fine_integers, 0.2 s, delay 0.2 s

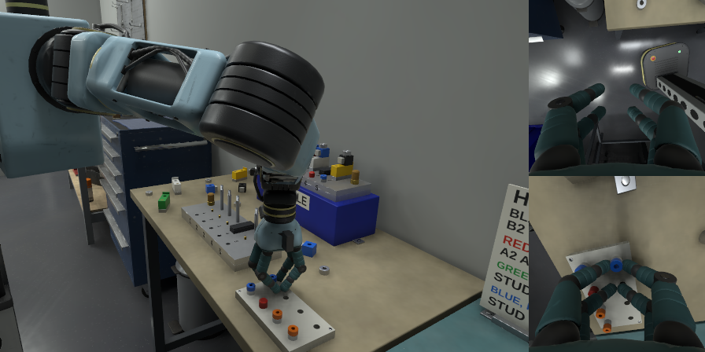R 333 -327 887, 0 0 -100, 93 -37 0, 12, tips 18 -14 131, 19 13 131, -19 8 128, -19 -8 128. L 246 450 1030, 0 0 -100, -25 -97 0, 32, tips 19 24 131, 19 -24 131, -19 -24 131, -19 24 131. Base. Camera -93 -752 1288, 64 71 -30, 74 -67 2
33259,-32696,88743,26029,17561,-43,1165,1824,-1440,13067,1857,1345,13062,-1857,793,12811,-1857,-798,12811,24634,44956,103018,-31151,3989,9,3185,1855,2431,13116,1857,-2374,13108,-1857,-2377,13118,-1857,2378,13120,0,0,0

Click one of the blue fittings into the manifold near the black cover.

33503,-30622,91495,26028,17563,-38,0,1825,-883,12878,1857,611,12774,-1857,718,12768,-1857,-723,12767,24631,44963,103016,-31160,3990,5,3194,1855,2436,13113,1857,-2350,13132,-1857,-2407,13125,-1857,2409,13127,4,-15,-1
